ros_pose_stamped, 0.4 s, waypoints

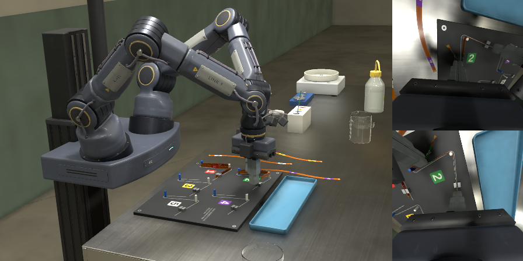R 550 -168 884, 0 0 -100, 97 -23 0, 0. L 503 -71 875, 2 -34 -94, 4 -94 34, 0. Base. Camera 1001 -1479 1454, -41 86 -29, 91 41 -4
right_pose: {position: {x: 0.5499, y: -0.1683, z: 0.8844}, orientation: {x: -0.784, y: -0.621, z: -0.001, w: 0.002}}
right_gripper: {position: 0.0000}
left_pose: {position: {x: 0.5034, y: -0.0710, z: 0.8748}, orientation: {x: 0.984, y: 0.023, z: 0.004, w: 0.175}}
left_gripper: {position: 0.0000}
base: {forward: 0.0000, left: 0.0000, turn_left: 0.000}

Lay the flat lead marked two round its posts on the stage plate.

right_pose: {position: {x: 0.5489, y: -0.1709, z: 0.8724}, orientation: {x: -0.781, y: -0.624, z: -0.001, w: 0.001}}
left_pose: {position: {x: 0.5034, y: -0.0703, z: 0.8745}, orientation: {x: 0.984, y: 0.023, z: 0.004, w: 0.175}}
base: {forward: 0.0004, left: -0.0004, turn_left: 0.000}
